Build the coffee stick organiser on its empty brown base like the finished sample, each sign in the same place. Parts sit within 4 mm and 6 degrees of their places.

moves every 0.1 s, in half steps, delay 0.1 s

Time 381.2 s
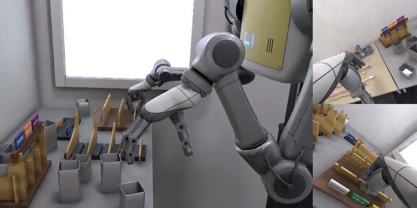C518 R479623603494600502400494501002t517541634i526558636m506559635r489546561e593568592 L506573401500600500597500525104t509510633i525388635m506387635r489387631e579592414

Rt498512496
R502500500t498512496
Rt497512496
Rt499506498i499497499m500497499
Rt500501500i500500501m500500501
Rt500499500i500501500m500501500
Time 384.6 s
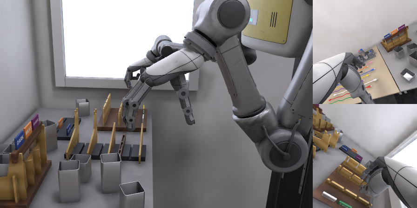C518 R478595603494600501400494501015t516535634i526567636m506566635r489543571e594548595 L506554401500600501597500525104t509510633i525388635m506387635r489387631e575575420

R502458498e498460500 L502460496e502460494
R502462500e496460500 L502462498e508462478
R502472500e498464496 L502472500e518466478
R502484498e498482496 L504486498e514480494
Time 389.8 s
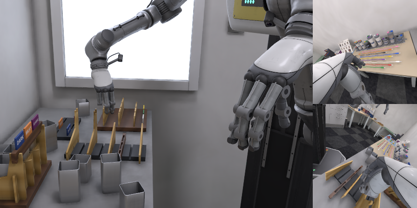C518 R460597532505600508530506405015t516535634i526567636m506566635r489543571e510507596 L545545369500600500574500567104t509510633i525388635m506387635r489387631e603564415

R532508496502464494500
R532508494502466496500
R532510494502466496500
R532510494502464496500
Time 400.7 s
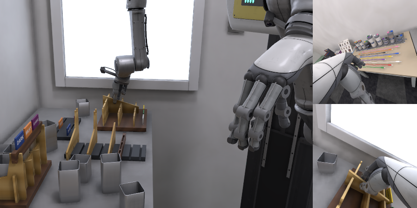C518 R454615612482598503500497600001t517540634i526558635m507558635r489547560e482482587 L545545369500600500574500567104t509510633i525388635m506387635r489387631e603564415

R502506500
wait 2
R502500500t501513496i498493498m500494498
Rt501506498i499497499m500497499
Rt500499500i500500499m499500500
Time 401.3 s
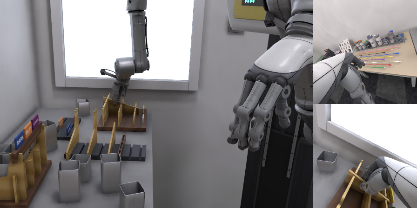C518 R454616612482598503500497600001t517540634i526558636m507558636r489547560e482484587 L545545369500600500574500567104t509510633i525388635m506387635r489387631e603564415

Ri500501500m500501500
Ri500501500
Rt500500499i500501500m500501500
Rt500498500i500502500m500502500
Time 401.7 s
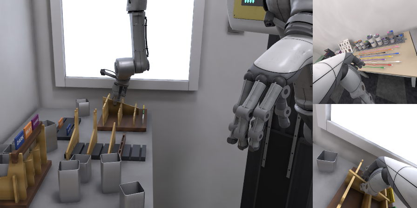C518 R454617612482598503500497600005t517539634i526559636m507560636r489547560e482484587 L545545369500600500574500567104t509510633i525388635m506387635r489387631e603564415

Rt499495500i500506500m500506499r500499502
Ri500507500r500498505
Rt500498500m500504500r500497507
Ri499502500r500498507
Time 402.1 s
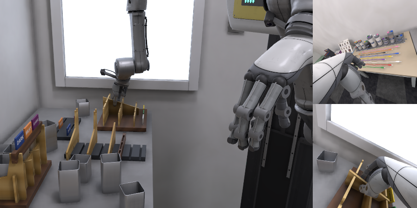C518 R454617612482598503500497600015t516534634i526565635m507565635r489545564e482484587 L545545369500600500574500567104t509510633i525388635m506387635r489387631e603564415

R502486500t500501500r500499505
R502472500r500500503
R504452496r500500502
R504432494500504500500
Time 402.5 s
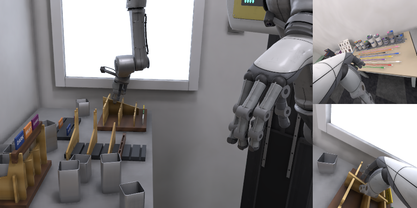C518 R454613612482598503500497600015t516535634i525566636m507566635r489544570e482481587 L545545369500600500574500567104t509510633i525388635m506387635r489387631e603564415

R504422478500512500500
R506422456500522500500
R506440440500532502500
R506464432500536502500
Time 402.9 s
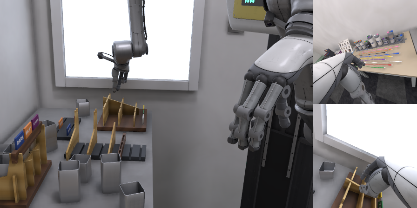C518 R455597606481598506512496599015t516535634i525566636m507566635r489544571e479466586 L545545369500600500574500567104t509510633i525388635m506387635r489387631e604564415

R508484428500536500500
R508494428500536500500
R508502428498538500500
R508508428498538500500
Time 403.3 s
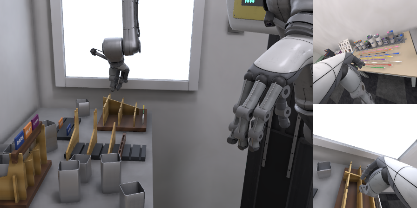C518 R457593591483598511539497592015t516535634i525566635m507566635r489544571e476464583 L545545369500600500574500567104t509510633i525388635m506387635r489387631e603564415

R508512428500536500500
R508514428500536500500
R506514430500536500500
R506514430500536502500
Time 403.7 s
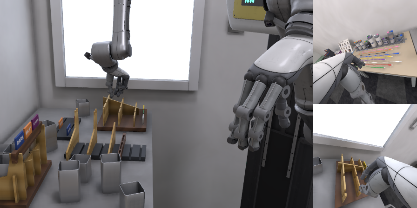C518 R458596575486598515563497578015t516535634i525566635m507566635r489544571e473471580 L545545369500600500574500567104t509510633i525388635m506387635r489387631e603564415

R508514430500538502500
R508514430500538500500
R508514432498536500500
R508514432498536500500
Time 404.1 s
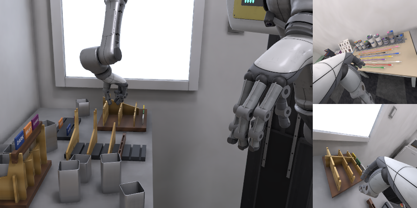C518 R460600560490598518582498557015t516535634i525566635m507566635r489544571e469479576 L545545369500600500574500567104t509510633i525388635m506387635r489387631e603564415

R506514432500536502500
R508514430500536502500
R508514432498536502500
R508514432498536500500
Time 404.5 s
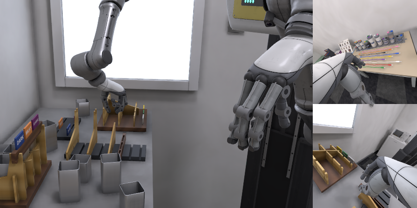C518 R461603545494598521595499532015t516535634i525566635m507566635r489544571e467487571 L545545369500600500574500567104t509510633i525388635m506387635r489387631e603564415

R506514434500534500500
R506514440500532502500
R506522454498526502500
R504528468498516500500
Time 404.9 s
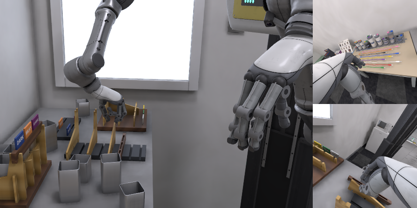C518 R462607531499598522600500507015t516535634i525566635m507566635r489544571e465494566 L545545369500600500574500567104t509510633i525388635m506387635r489387631e603564415

R504522484500508500500
R504508494
hold
hold
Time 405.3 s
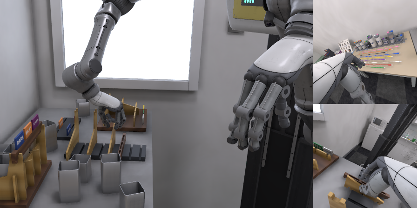C518 R463611528500598521600500501015t516535634i525566635m507566635r489544571e465499564 L545545369500600500574500567104t509510633i525388635m506387635r489387631e603564415

R502516502498500500500
R502534500
R504538500
R502532500t500501500i500498500m500498500
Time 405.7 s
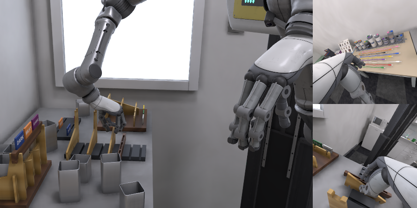C518 R463616528500598521600499501015t516535634i525566635m507566635r489544571e466502563 L545545369500600500574500567104t509510633i525388635m506387635r489387631e603564415

R502520500t501504500i500495500m500495500
R502508500i500495500m500495500
R504502500t501504501i500494500m500494500
Rt501503501i500494500m500494500
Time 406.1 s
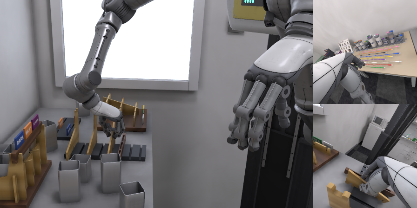C518 R463620528500598521600499501007t517538634i525562636m507561636r489544571e466506561 L545545369500600500574500567104t509510633i525388635m506387635r489387631e603564415

Rt501504500i500494500m500494500
Rt501505498i500498499m500498499
Rt501511496i499497498m499497497r500500498
Rt502516494i498495497m499495496r500500497
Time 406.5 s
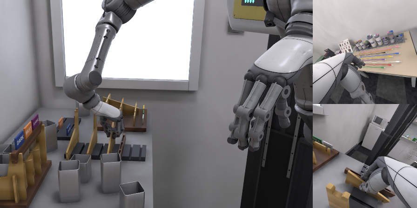C518 R463620528500598521600500501003t517539635i526558636m507558636r489544571e466506561 L545545369500600500574500567104t509510633i525388635m506387635r489387631e603564415

Rt501515494m499494496r500500497
R502496500t501514495i499493497m500492496r500500497
R502486500t501514495r500500497
R502472500t501514496r500500497
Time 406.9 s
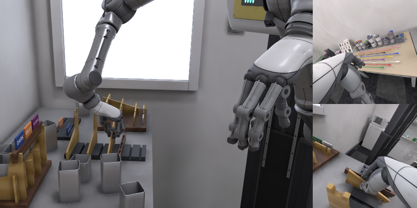C518 R463620528500598521600500501001t517541634i526558635m507558635r489544567e466506561 L545545369500600500574500567104t509510633i525388635m506387635r489387631e603564415

R502454504500496500500t501514496m499493497r500501497e490460512
R502436512500492500500t501514495r500501497
R500424526500482500500t501514495r500501497
R500422542500472500500t501514495r500501497
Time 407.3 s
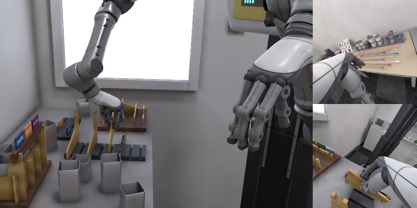C518 R463609530499598520600500506001t517541634i526558635m507559635r489545563e465498564 L545545369500600500574500567104t509510633i525388635m506387635r489387631e603564415

R500434550500466500500t501514495
R498452554500464500500t501514495r500501499
R498466556502464500500t501514495r500501499
R498476554502464500500t501514495
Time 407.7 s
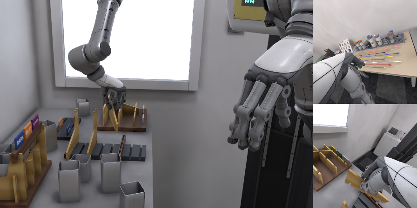C518 R461596541493598519595501532001t517541634i526558635m507559635r489546561e466484571 L545545369500600500574500567104t509510633i525388635m506387635r489387631e603564415

R498482554502464500500t501514495m499492496
R498486554500464500500t501514495
R498488554500464500500t501514495
R498490554502464500500t501514495
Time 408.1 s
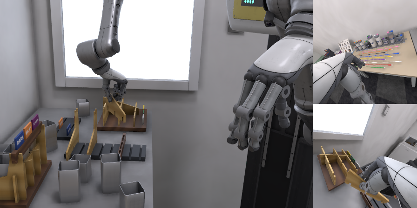C518 R460593553488598516582500557001t517541634i526558635m507558635r489546560e468477574 L545545369500600500574500567104t509510633i525388635m506387635r489387631e603564415

R500490554502464500500t501514495
R498490554500464502500t501514495
R498490554500464502500t501514495
R498490554500462500500t501514495
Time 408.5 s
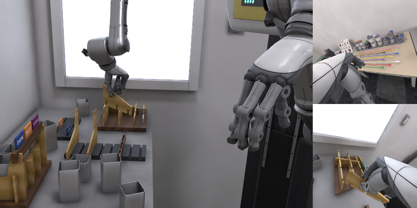C518 R459591565484598513563500577001t517541634i526558635m507558635r489546560e471471578 L545545369500600500574500567104t509510633i525388635m506387635r489387631e603564415

R498490556500462500500t501514495
R498490554500464502500t501514495
R498488554500464502500t501514495
R498488554500464502500t501514495
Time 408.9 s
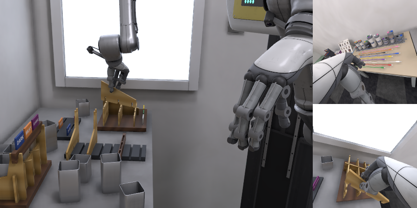C518 R457590577481598508539500592001t517541634i526558635m507558635r489546560e474464581 L545545369500600500574500567104t509510633i525388635m506387635r489387631e603564415

R498490556500464500500t501514495
R498490554500464500500t501514495
R498496552500466502500t501514495
R498502548500470502500t501514495
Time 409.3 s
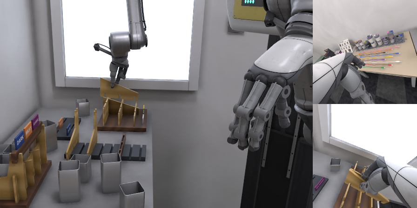C518 R456588589480598502512500599001t517541634i526558635m507558635r489546560e477458583 L545545369500600500574500567104t509510633i525388635m506387635r489387631e603564415

R500516534500478502500t501514495
R502528520500486500500t501514495
R502520510t501514495
Rt501514495
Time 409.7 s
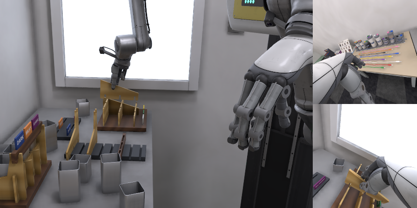C518 R455593595480598499497500600001t517541634i526558635m507558635r489546560e479459585 L545545369500600500574500567104t509510633i525388635m506387635r489387631e603564415

Rt501514495
Rt501514495
Rt501514495
Rt501514495
R502502500t501514495
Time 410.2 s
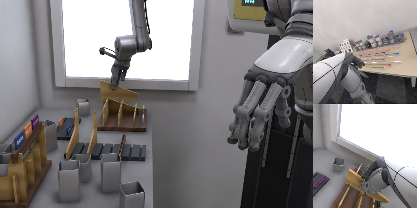C518 R455593595480598499497500600001t517541634i526558635m507558635r489546560e479460585 L545545369500600500574500567104t509510633i525388635m506387635r489387631e603564415

R502508500500500496500t501514495
R502512500t501514495
R502516500t501514495
R504520500t501514495
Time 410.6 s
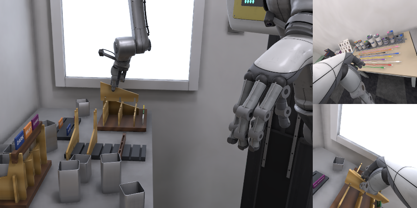C518 R455595595481598499497500600001t517541634i526558635m507558635r489546560e479462585 L545545369500600500574500567104t509510633i525388635m506387635r489387631e603564415

R504520500t501514495
R502520500502500500500t501514495
R502522498t501514495
R502524500t501514495
